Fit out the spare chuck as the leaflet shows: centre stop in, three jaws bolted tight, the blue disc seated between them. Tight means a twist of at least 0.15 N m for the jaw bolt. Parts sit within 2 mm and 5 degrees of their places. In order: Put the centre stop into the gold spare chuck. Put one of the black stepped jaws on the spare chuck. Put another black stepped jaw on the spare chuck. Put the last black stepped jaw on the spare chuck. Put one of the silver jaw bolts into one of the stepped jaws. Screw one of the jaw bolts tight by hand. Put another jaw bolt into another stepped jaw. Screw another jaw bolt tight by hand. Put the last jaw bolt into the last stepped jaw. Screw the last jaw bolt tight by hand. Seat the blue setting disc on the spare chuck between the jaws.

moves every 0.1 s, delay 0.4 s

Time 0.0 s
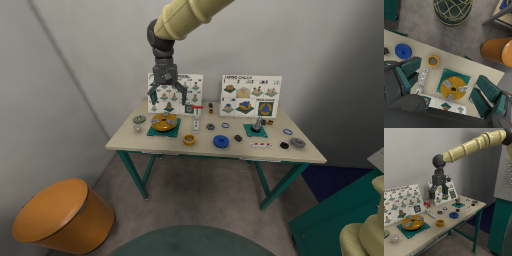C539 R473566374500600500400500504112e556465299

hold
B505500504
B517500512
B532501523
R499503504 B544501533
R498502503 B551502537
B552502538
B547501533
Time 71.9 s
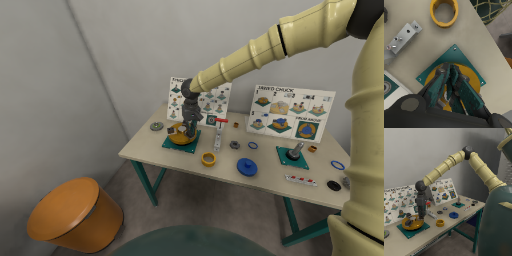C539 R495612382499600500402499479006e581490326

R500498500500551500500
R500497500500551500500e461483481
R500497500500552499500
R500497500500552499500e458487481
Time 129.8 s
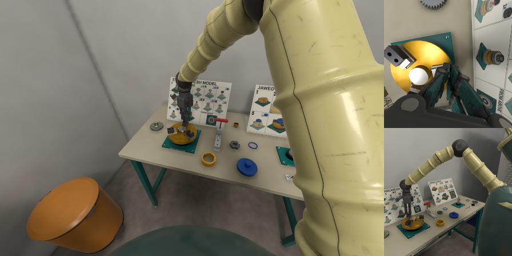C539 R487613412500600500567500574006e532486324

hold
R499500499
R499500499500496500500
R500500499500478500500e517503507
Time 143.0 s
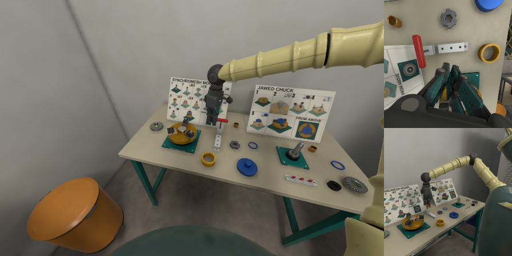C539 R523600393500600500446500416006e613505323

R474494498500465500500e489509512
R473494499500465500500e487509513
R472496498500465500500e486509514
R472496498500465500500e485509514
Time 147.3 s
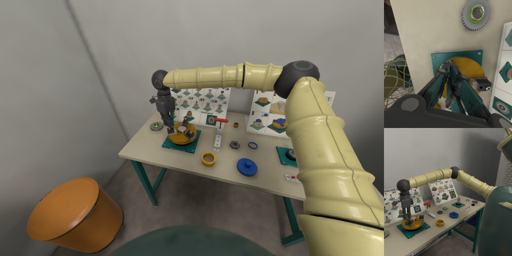C539 R465606390500600500558500581006e579536354

R500513500e501510503
R500510499e501508502
R500506499
hold
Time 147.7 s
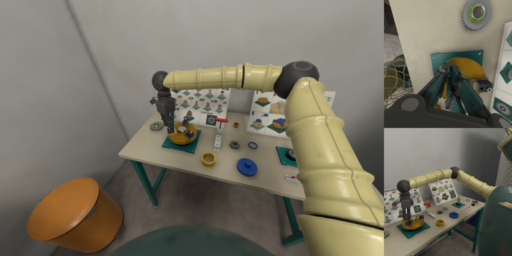C539 R465607390500600500558500581006e579536354

hold
R500503500500522500500
R500503500500544500500e497489497
R500503500500552500500
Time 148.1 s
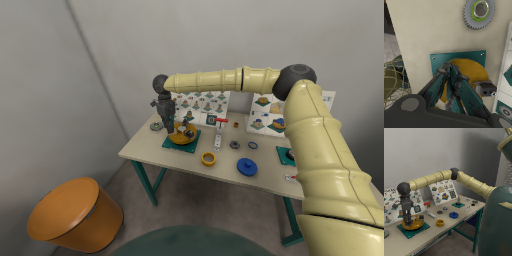C539 R465610390500600500558500581006e579538355

R500503500500553500500e496486496
R500503500501553500500
R500503500500553500500e494484495
R500503500500553500500e494485495
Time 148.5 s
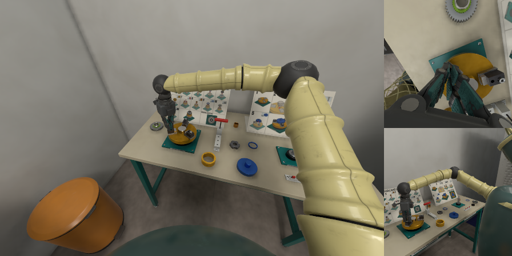C539 R465610390500600500586500551006e578536354

R500503500500553499500e493483494
R500503501500553499500
R500503501500553500500e491481493
R500503501501554500500e491482493
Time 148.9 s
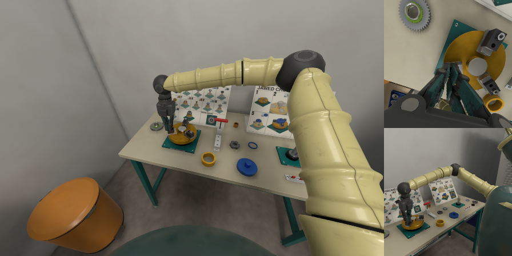C539 R465610390499600500597500474006e577529352

R500503501500555499500
R500503501500555499500e486478490
R500502501501556500500
R500502501501556500500e484476488
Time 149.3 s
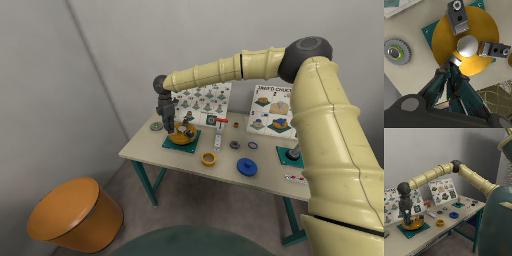C539 R465611390499600500550500413006e573521349

R500502501500556499500
R500502501500556500500e481476486
R500502501501556499500
R500502501501555499500e476476484
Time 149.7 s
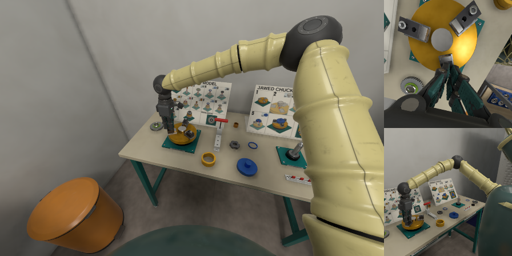C539 R465611390499600500469500405006e568511345

R500502501501555499500
R500502501500556500500e473477482
R500501501500556500500
R500501501501556499500e468478479
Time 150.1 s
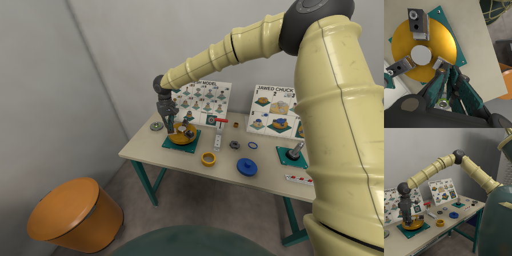C539 R465611390500600500409500458006e560501339

R500501501501556499500
R500501501501555500500
R500501501501555500500e463484477
R500501501500556499500
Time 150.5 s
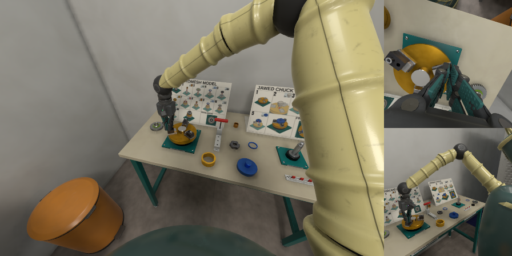C539 R465611390499600499408500539006e549491331

R500500501500556499500e460488477
R500500501501553499500
R500500501501549499500e476495485
R500500501501543499500e489499493
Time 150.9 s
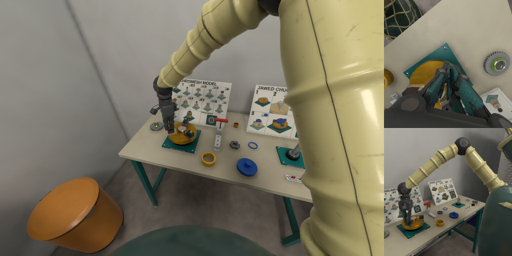C539 R465611390499600500467500594006e535483322

R500500501501525500500
R500500501501508500500
hold
R500500501500500500500
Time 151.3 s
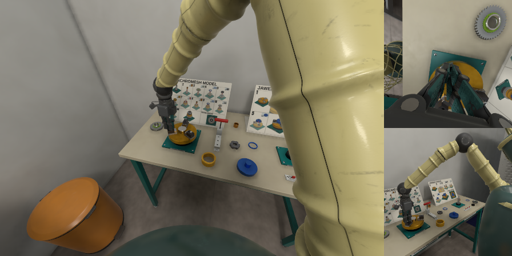C539 R465611390500600500542500591006e522480314

hold
hold
R500500501500500500515
hold
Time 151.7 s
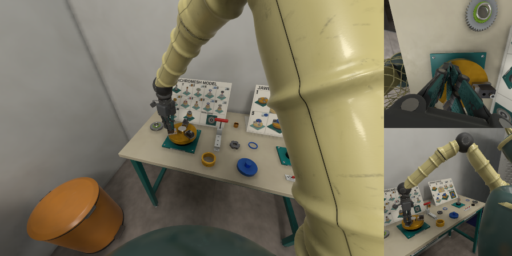C539 R465611390500600500555500584006e520479313

hold
hold
R499500499501495500500
R500500499500475500500
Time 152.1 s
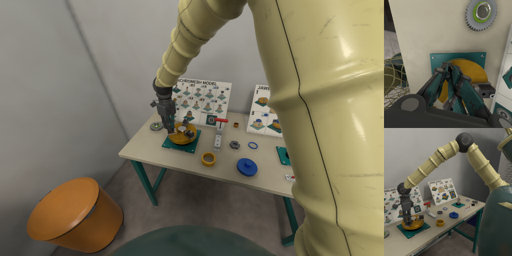C539 R465611390500600500555500583021e520479313

R500500500500456500500e532506519
R501501501500448500500
R501501500500447500500e537513523
R499500499500447499500
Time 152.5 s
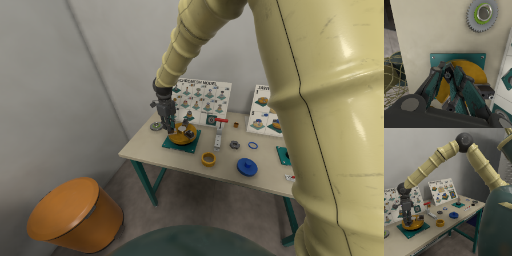C539 R465611390500600500548500588021e520479313

R500500500500447499500e535517523
R500500500499447500500
R501501500499447500500
R500501500500447500500e529522520
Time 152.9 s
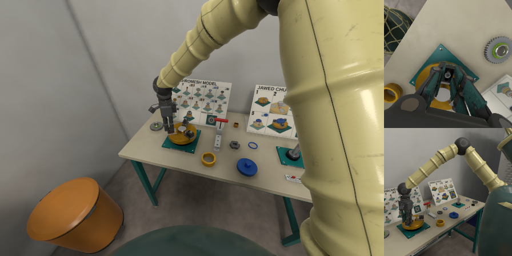C539 R465611390500600500473500596021e535483322

R499500499500447500500
R500501500500447500500e526524518
R500501500500447500500
R500500500499447499500e521525517
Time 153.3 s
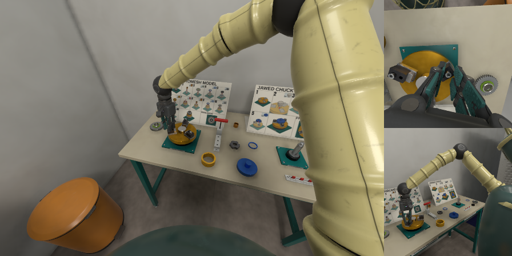C539 R465612390500600500412500547021e548491330

R499500500499447499500
R499501500500447500500e518524514
R500501499500447500500
R500500499500447500500e515524512
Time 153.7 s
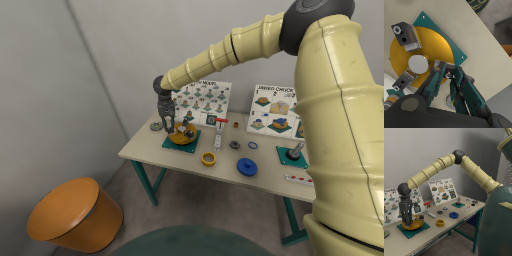C539 R465611390500600500405500469021e560500338

R500500499500447500500
R500501500499447500500e512523510
R499500500499447500500e510523510
R499501500500447500500e509522509
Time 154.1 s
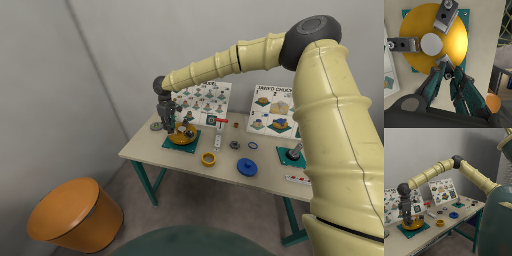C539 R465611390500600500456500410021e567511344

R500501499500446500500e508520508
R500500499500446500500e508520507
R500500500500447500500
R500500500500447500500e505518506
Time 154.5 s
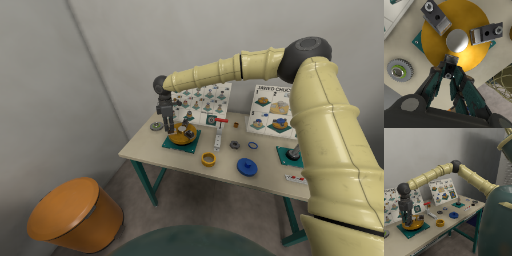C539 R465611390500600500534500406021e573521349

R499500499500452500500
R500500500500471500500e502511504
hold
hold
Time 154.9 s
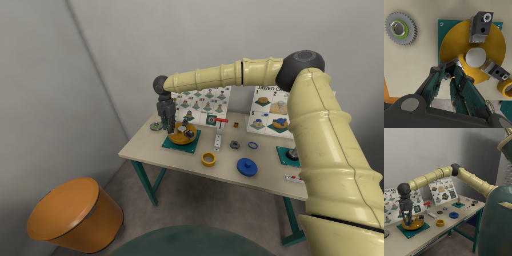C539 R465611390500600500592500460021e576529352

R500500499500500500479
hold
R500500500
hold
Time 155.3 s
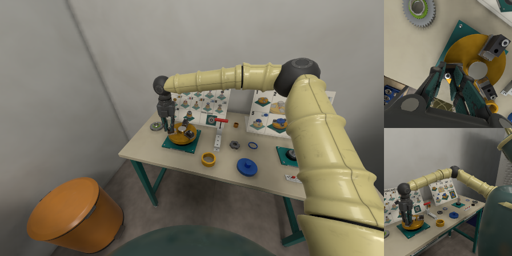C539 R465611390500600500600500495021e578534353

hold
R500500500500514500500
R500500500500536500500e496488496
R500500500500549499500e494484495
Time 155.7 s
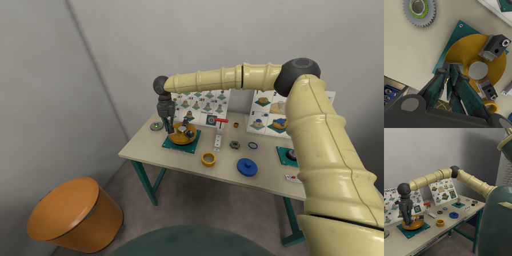C539 R465611390500600500600500495007e578534353

R500500500500552499500e493482494
R500500500501553500500e493482494
R500500500501553500500
R500500500500553500500e491479492
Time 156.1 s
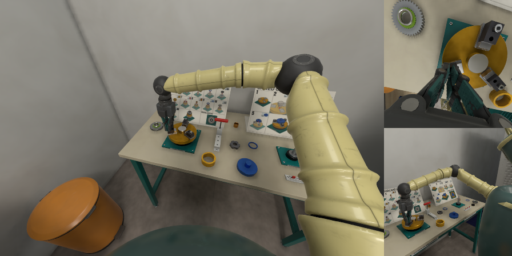C539 R465611390500600500592500461006e577531353

R500500500500553499500e490480492
R500500500500553500500
R500499500500553500500e488478490
R500499500500552499500
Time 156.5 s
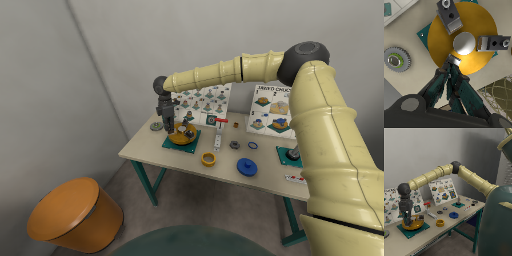C539 R465612390500600500537500407006e574523350

R500499500500552500500e486478489
R500499500501553500500e485478488
R500499500500553499500
R500499500500553499500e480476486
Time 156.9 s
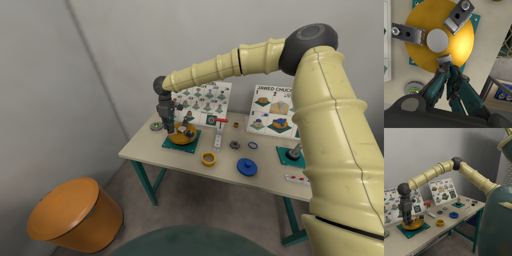C539 R465612390500600500459500409006e570514346

R500499500501553500500
R500499500501553500500e477476483
R500499500500552499500
R500498500500552499500e473477482
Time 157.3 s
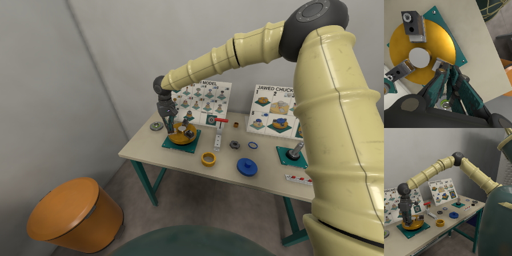C539 R465612390500600500406500466006e563505341

R500498500501553500500
R500498500501553500500e470479479
R500498500500552499500
R500498500500552499500e466483478
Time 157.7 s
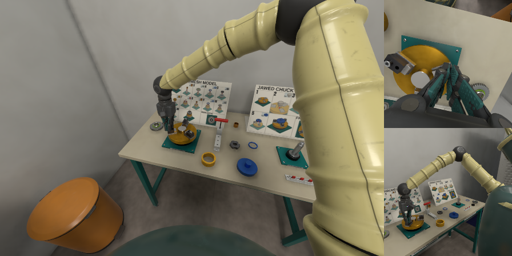C539 R465612390500600499410500543006e553495334

R500498500501553499500
R500497500501553499500e464486477
R500497500501552499500
R500497500501538500500
